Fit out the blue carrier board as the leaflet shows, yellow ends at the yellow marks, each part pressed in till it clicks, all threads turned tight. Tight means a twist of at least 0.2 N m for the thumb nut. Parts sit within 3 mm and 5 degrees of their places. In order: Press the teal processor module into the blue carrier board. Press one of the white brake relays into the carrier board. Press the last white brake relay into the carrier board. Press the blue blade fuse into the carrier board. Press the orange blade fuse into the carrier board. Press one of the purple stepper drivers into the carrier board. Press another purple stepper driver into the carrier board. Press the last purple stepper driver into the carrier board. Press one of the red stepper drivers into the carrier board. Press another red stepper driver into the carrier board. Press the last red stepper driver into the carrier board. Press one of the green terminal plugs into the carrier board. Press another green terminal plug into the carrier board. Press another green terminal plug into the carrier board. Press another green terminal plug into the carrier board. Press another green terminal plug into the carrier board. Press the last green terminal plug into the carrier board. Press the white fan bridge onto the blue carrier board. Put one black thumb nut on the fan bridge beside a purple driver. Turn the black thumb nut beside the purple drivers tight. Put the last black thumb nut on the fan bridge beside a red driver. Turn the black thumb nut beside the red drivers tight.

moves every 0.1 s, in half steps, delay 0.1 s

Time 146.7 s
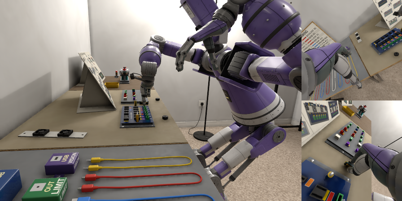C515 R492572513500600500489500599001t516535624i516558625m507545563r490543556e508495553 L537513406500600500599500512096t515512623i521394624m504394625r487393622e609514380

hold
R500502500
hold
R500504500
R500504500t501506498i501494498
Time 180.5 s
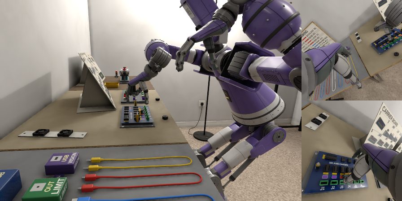C515 R485558468500600501404500527048t515503625i515589626m506543575r490540566e509500536 L537513406500600500599500512096t515512623i521394624m504394625r487393622e609514380

R512514509498466500500t500511500i500489500
R514514509500468500500t500510500i500494500
R514514509500468500500t500509500i500495500
R512512509500470500500t500500499i500495499m500500499
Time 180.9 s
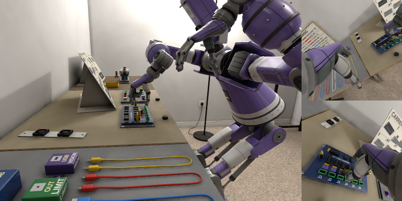C515 R488561470500600500400500502030t515515625i515577626m506543575r490540566e508501544 L537513406500600500599500512096t515512623i521394624m504394625r487393622e609514380

R510510507500474498500i500499500
R506508504500484498500t500502500i500499500
R502504502498494500500t500505500i500497500
Rt500501500i500499500m500500501
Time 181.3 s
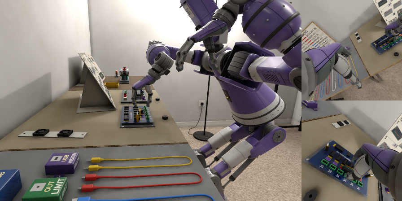C515 R490563471500600500401500484028t515516624i515574625m506543574r490540566e507502550 L537513406500600500599500512096t515512623i521394624m504394625r487393622e609514380

R500500500500500500500t500501500i500499500
Rt500505499i500495499m500501500r500500499
Rt500503500i499497500m500501500r500500501
Ri500497500r500499500
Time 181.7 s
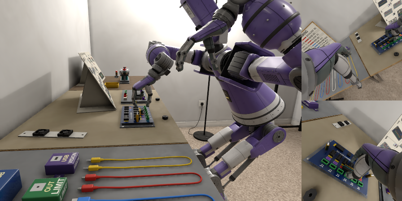C515 R490563471500600500401500483023t515520624i516572625m506543574r490540566e507502550 L537513406500600500599500512096t515512623i521394624m504394625r487393622e609514380

Ri500501500r500500501
Rt500501500i500498500
Rt500506499i500494499m500500499r500501499
Rt500501500i500501500m500500501r500500499
Ri500501500
Rt500498501m500500501
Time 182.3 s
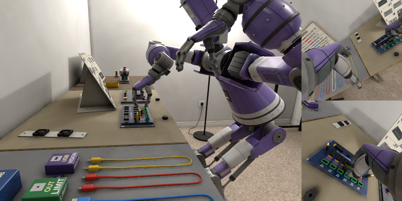C515 R490563471500600500401500484015t515525624i516567625m506544574r490541566e507502550 L537513406500600500599500512096t515512623i521394624m504394625r487393622e609514380

Rr500500501
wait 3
R500508498500504496500
R498516496500506492500
R498518496500504492500
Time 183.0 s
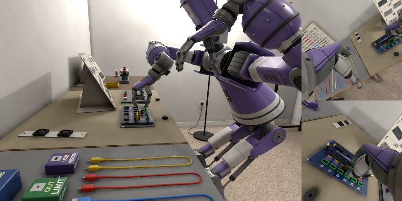C515 R490564471501600500401501485019t515523625i516570625m506544575r490540566e507503550 L537513406500600500599500512096t515512623i521394624m504394625r487393622e609514380

R500518498
R502516500
R500512500
R500506500
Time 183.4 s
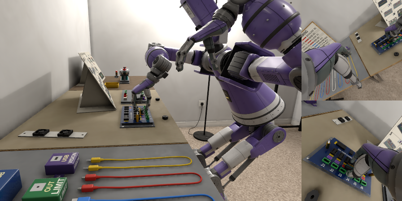C515 R490568471504600500401504486019t515523625i516570625m506544575r490540566e507505549 L537513406500600500599500512096t515512623i521394624m504394625r487393622e609514380

hold
Rt500505499i499498500
Rt500507499i499496500
Rt500506500
Rt500505500i500495500
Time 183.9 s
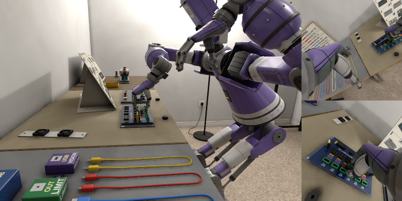C515 R490568471505600500401504486015t515526624i515568625m506544574r490540566e507505549 L537513406500600500599500512096t515512623i521394624m504394625r487393622e609514380

Rt500504500i500495500
Rt501505500i501495500
Rt501506500i501495500
Rt501506500i501495500
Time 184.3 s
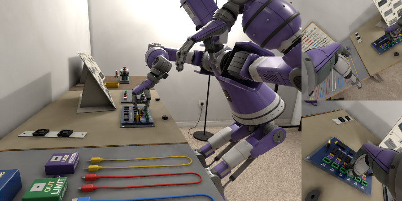C515 R490568470505600500401505486010t514528625i515562625m506544574r490540566e507505549 L537513406500600500599500512096t515512623i521394624m504394625r487393622e609514380

R498504500t500507499i500495500
Rt501505499i500498500
Rt501509497i500495498m500500498r500500498
Rt501512497i501492497m500500497r500500497
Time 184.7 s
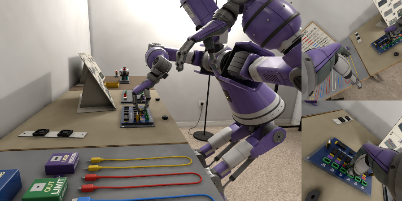C515 R490568470505600500401505486008t514529625i516560626m506544574r490540566e507505549 L537513406500600500599500512096t515512623i521394624m504394625r487393622e609514380

hold
Rt501510498i501492498m500500497r500500497
Rm500500497r500500497
Rm500500497
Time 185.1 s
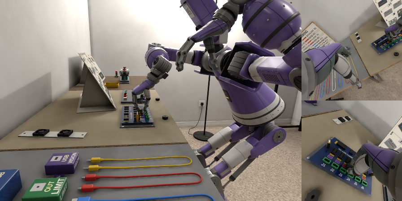C515 R490568470505600500401505486004t515532625i516558625m506544571r490540563e506505549 L537513406500600500599500512096t515512623i521394624m504394625r487393622e609514380

Rm500500497r500500497
hold
Rm500500497r500501497
hold
Rm500500497r500501498
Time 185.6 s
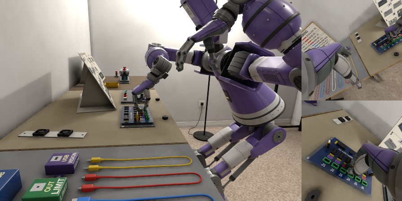C515 R490568470505600500401505486004t515532625i516558626m506544567r490541559e506505549 L537513406500600500599500512096t515512623i521394624m504394625r487393622e609514380

hold
R500498500m500500497r500501498
R500492500
R500486500
R500482500
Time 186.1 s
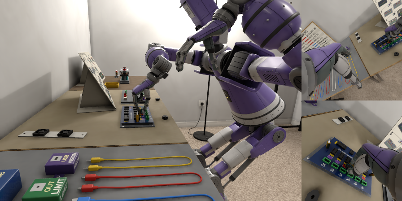C515 R490567470505600500401505486004t515532625i516558626m506544564r490542556e507505549 L537513406500600500599500512096t515512623i521394624m504394625r487393622e609514380

R500484500
R500488500
hold
hold
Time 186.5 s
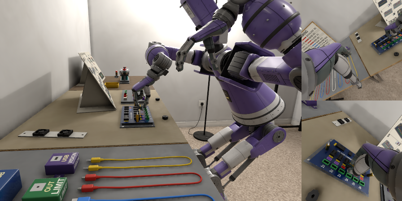C515 R490564470504600500401504486004t515532625i516559626m506544563r490542556e507503549 L537513406500600500599500512096t515512623i521394624m504394625r487393622e609514380

hold
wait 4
R501500514500492500500
R505500528500482502500
R508498542500472502500
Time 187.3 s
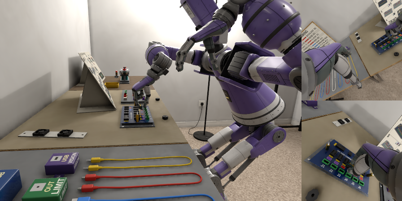C515 R490564471504600500401504484004t515532625i516559626m506544563r490542556e507503550 L537513406500600500599500512096t515512623i521394624m504394625r487393622e609514380

R511498551500464500500
R511500555500462500500
R511500557498462502500
R509500557498462502500
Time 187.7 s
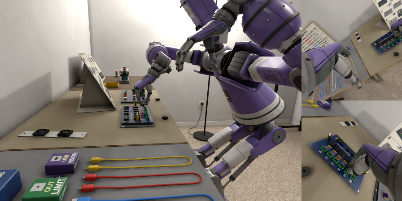C515 R492564482503600501408503461004t515532625i516559626m506544563r490542556e508503566 L537513406500600500599500512096t515512623i521394624m504394625r487393622e609514380

R507500556500462500500
R505500556500462500500
R501498556498462500500
R499500556498462500500e538500572
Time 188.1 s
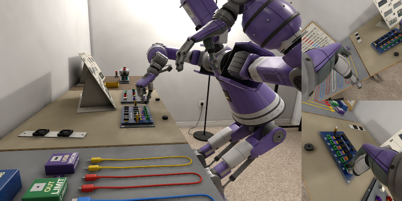C515 R494564494501600501423502436004t515532625i516559626m506544563r490542556e513505585 L537513406500600500599500512096t515512623i521394624m504394625r487393622e609514380

R497500556500462500500
R495500556500462502500
R495504552500464502500
R496516542500472500500
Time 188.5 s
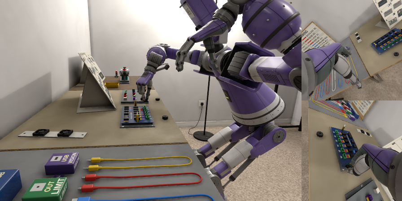C515 R493564506500600500443500418004t515532625i516559626m506544563r490542556e522505599 L537513406500600500599500512096t515512623i521394624m504394625r487393622e609514380

R499528526500484500500
R499536512
R500536504500498500500
R500528500
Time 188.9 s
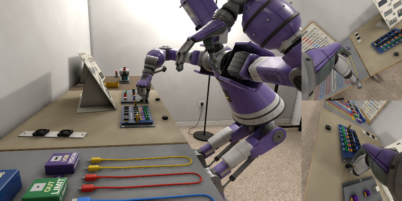C515 R493569512500600500456500410004t515532625i516559626m506544563r490542556e526509604 L537513406500600500599500512096t515512623i521394624m504394625r487393622e609514380

R500518500
hold
R500504500t500506498i501493497m500501500r500501500
Rt500502499i500498499m500501500r500501500
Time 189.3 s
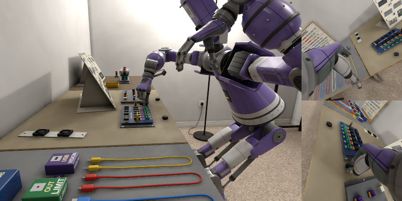C515 R493573512500600500456500410003t515533625i516558626m506544563r490542556e525511604 L537513406500600500599500512096t515512623i521394624m504394625r487393622e609514380

Rt500499500i500501500m500499500r500499500
Rt500498500i500502500m500499500r500499500
Rt500498500i500503500
Rt500497500i499503500
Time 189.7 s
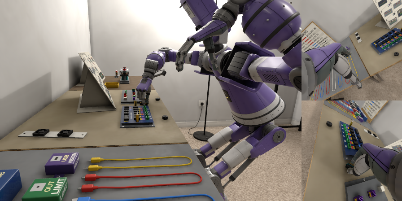C515 R493573512500600500456500410005t515531624i516560625m506544563r490542556e525511604 L537513406500600500599500512096t515512623i521394624m504394625r487393622e609514380

Rt500494500i499507500m500500502r500500502
Rt500491500i499510500r500499505
Rt501494500m500499507r500499506
Rm500500505r500499506
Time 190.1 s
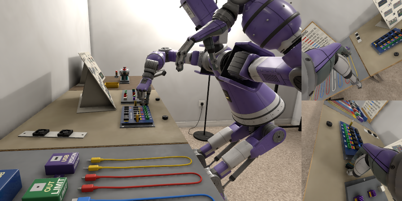C515 R493573512500600500456500410014t515526624i515566625m507544565r490542558e525511604 L537513406500600500599500512096t515512623i521394624m504394625r487393622e609514380

Rm500500506r500499505
Rm500500505r500499504
Rm500499503
Rm500500502
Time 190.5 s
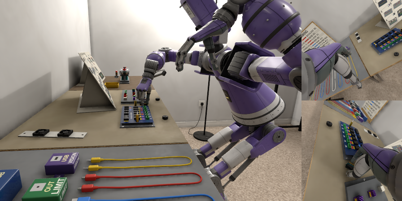C515 R493573512500600500456500410020t515523624i515571625m507543571r490540565e525511604 L537513406500600500599500512096t515512623i521394624m504394625r487393622e609514380

Rm500501501
hold
R500498500
R500488500
R500478500t499503500i500498500
R500476502t499509500i500492500
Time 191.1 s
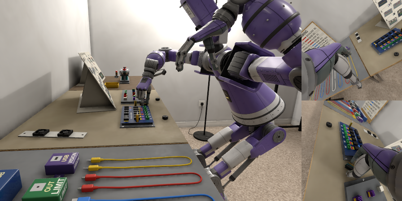C515 R493571512500600500456500410020t515523624i515571625m507544574r490540566e525511604 L537513406500600500599500512096t515512623i521394624m504394625r487393622e609514380

R500478502500502500500t500511500i501489500e504482502
R500484502496514498500t500502500i500498500
R500494504492528498500t501506498i501494498m500500499r500501499
R502502506490536497500t500503500i500496500m500500501r500500501
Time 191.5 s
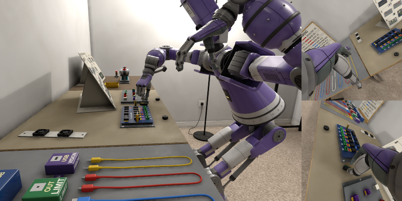C515 R493567512501600498450499414008t515531625i515564625m507544574r490540566e526508605 L537513406500600500599500512096t515512623i521394624m504394625r487393622e610513380

R502500506488536497500t500504499i500496499m499500500r500501500
R502500506488536497500t500505499i500495499m500500498r500500498
R502500506490536497500t500500501i500500501m499500500r500500501
R500500506490536497500t500501500i500500501r500500501
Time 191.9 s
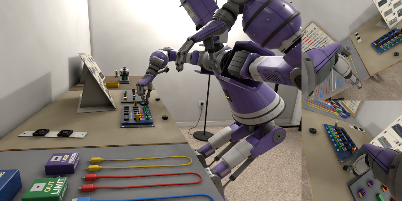C515 R493568513501599490428493431000t515536623i516558624m506544573r490541565e529511608 L537513406500600500599500512096t515512623i521394624m504394625r487393622e610513380

R502502504490534497500t500504499i500497499m500500499r500500499
R502502504488534497500t500499500i499500500m500500501r500500501
R502502506488536495500i500501501r500500501e502506504
R502500506490536495500r500500501
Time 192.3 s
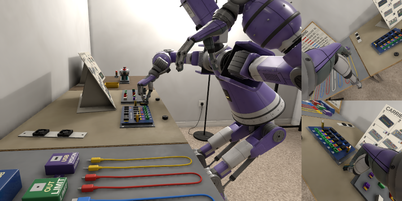C515 R493568514499598481413490452000t515537623i516558625m506544573r490540565e530514609 L537513406500600500599500512096t515512623i521394624m504394625r487393622e610513380

R502500506490536497500
R502502506490534497500
R502502504490534497500
R502502504490536497500
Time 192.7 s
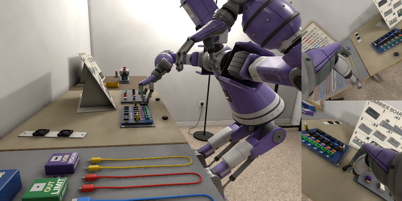C515 R494568515496597474403490477002t515534624i516559626m506544574r490540566e529516609 L537513406500600500599500512096t515512623i521394624m504394625r487393622e609514380

R504502504490536497500
R504502506490536495500
R502502504490534495500
R502502504490536497500
